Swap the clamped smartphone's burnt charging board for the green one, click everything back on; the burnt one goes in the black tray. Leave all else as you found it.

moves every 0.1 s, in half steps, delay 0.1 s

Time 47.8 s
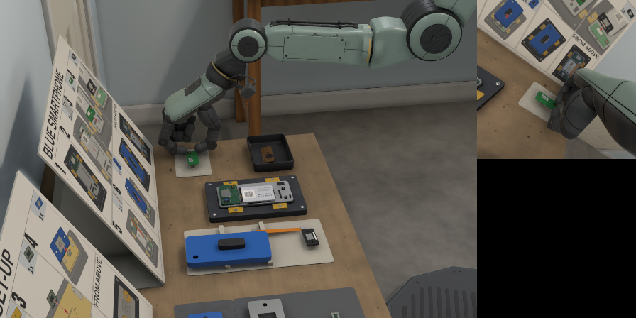C532 R470687550500600500401500489005t522537628i524571631m508552589r487549580e586625557

Rt500503499i500497499m500500496
R500500500m500500496r500500497
R500498500t500503499m500500496r500500497
R500492500m500500496r500500497
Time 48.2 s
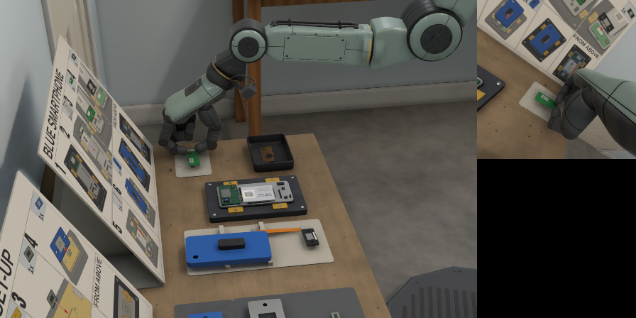C532 R471687549500600500401500489004t522538628i524571630m508552584r487549575e586625557

R500488500m500500497r500501497
R500488500
R500490500t501503499m500501498r500501498
R498494501
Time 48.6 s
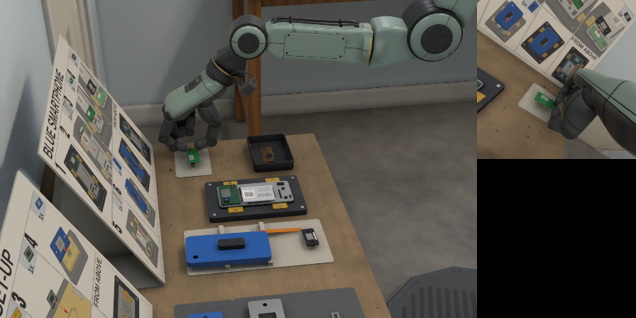C532 R471685549500600500401500489004t522538628i524571630m508552581r487550572e586625557

hold
hold
hold
R502488499
R506478495
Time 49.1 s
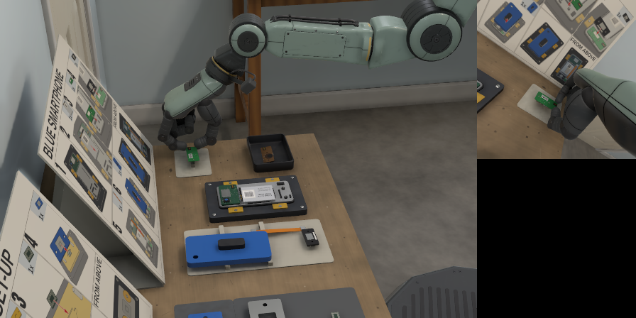C532 R470685550500600500401500489004t522538628i524571630m508553579r487550571e586625557

R520476486
R537482476500502500500
R556490461
R572498449502502499500
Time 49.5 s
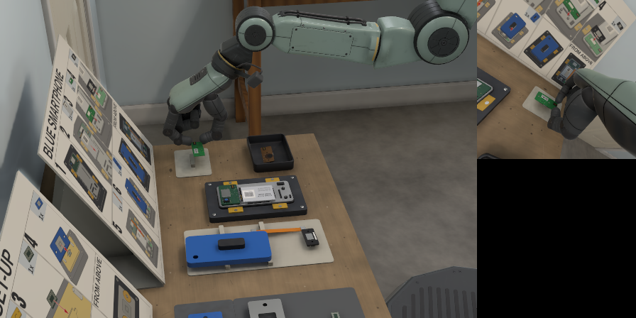C532 R475680547499600500401499489004t523538628i524571630m508553579r487550571e591627556

R581500444
R584500442502502499500
R584500442502502499500
R584502442502502499500
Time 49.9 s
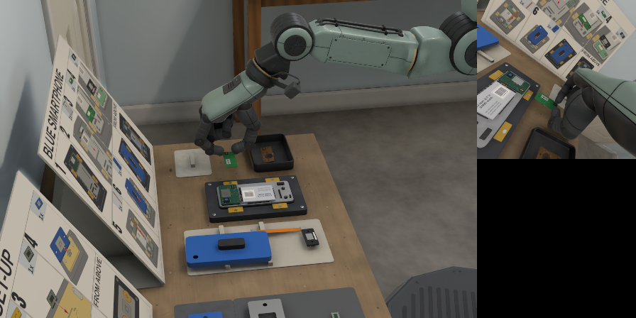C532 R492679535499600502400500491004t523538628i524571630m508553579r487550571e606632554

R578504444502502499500
R572504449502502499500
R556510461
R538518473
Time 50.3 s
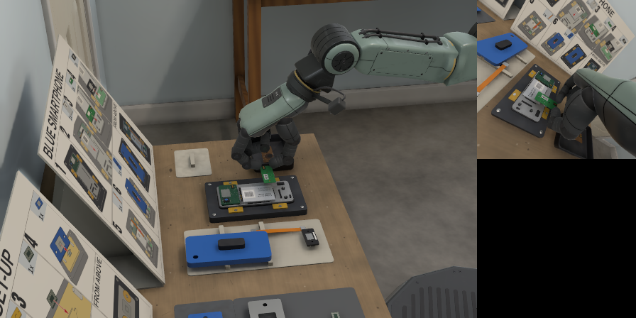C532 R509680522499600503400499493004t523538628i524571630m508553579r487550571e620633555

R517518486
R505512496
R502506499
hold
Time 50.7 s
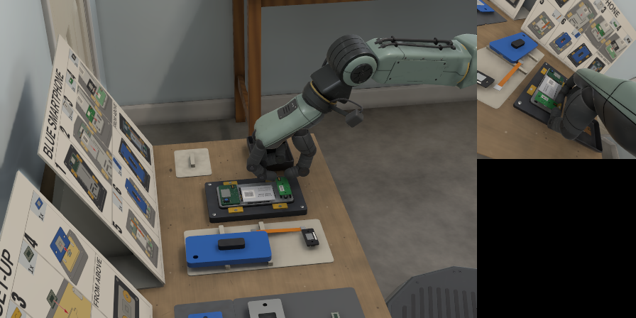C532 R514683519500600503400500493004t523538628i524571630m508553579r487550571e624634556

hold
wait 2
R498502501
R498506501501500502500
R500506500
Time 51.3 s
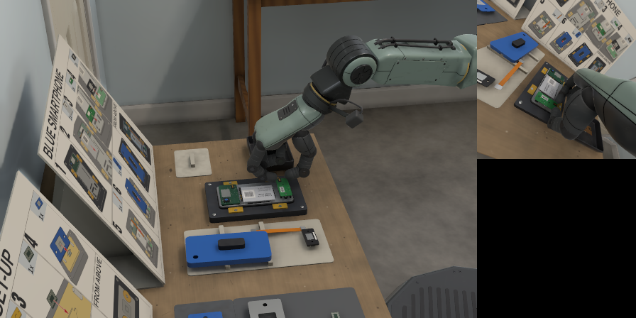C532 R514683519500600503400500493004t523538628i524571630m508553579r487550571e624634556

R502506499
R500506500
R500506500
hold
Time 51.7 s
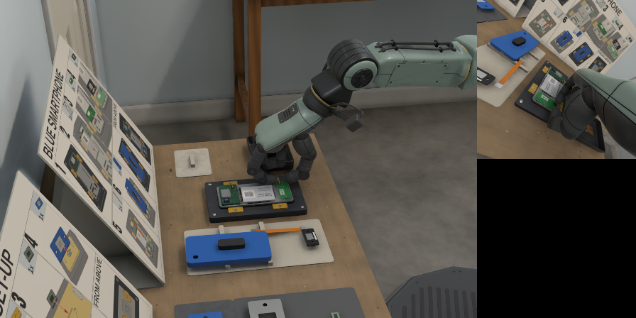C532 R514685518499600504400499493004t523538628i524571630m508553579r487550571e624634556

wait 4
Rt500502500i500499500
Rt500499500i500499500
Ri500501500
hold
Rt500498500i500502500
Ri500502500
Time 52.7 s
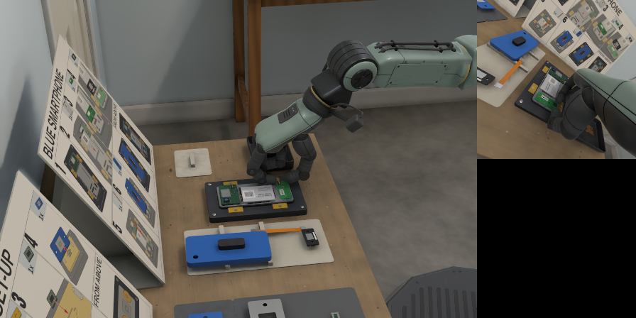C532 R514685518499600504400499493005t522538628i524571630m508553579r487550571e624634556

Rt500494500i499507500m500500501
Rt500495501i498509501m500499505r500499504
Rt500497501i498510501m500500507r500499506
Rt500501501i499507501m500500507r500499507
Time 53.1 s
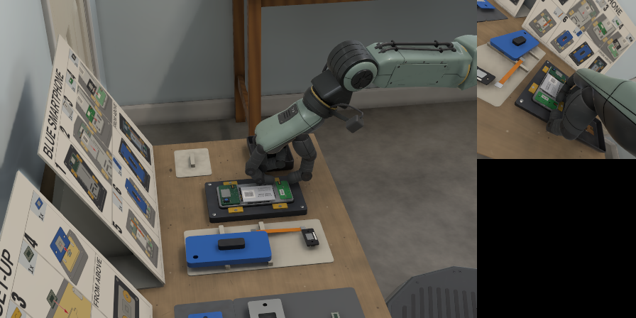C532 R514685518499600504400499493013t522533628i524576630m508553581r487550572e624634556

Ri499505501m500500505
Rr500500503
hold
R498504501i500501501m499500501
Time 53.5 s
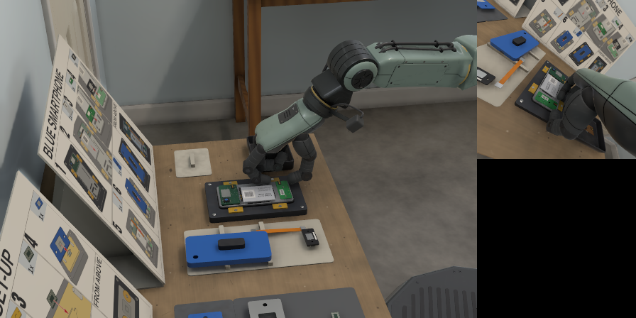C532 R514685518499600504400499493015t522533629i523582630m508552589r487549579e624634556

R498498501i500500502
R500486500m500500501
R502474493t500501499i500499500
R504470481t500504498i500496497m500500497r500500497
R512478461498498501500t500505498i501495497m500499496r500500496
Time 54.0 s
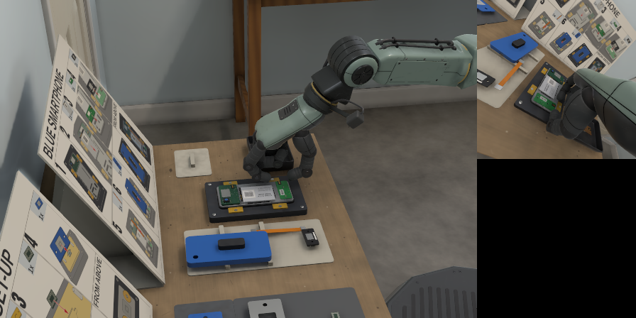C532 R514682518499600504400499493014t522534629i523582631m508552590r487549579e624634556

R518488438t500498500i500499500m500500501r500500501
R522498421497498500500t500499500i500499500m500500501r500500501
R525500408496496501500t500496501i500501501m500501503r500500503
R525500406
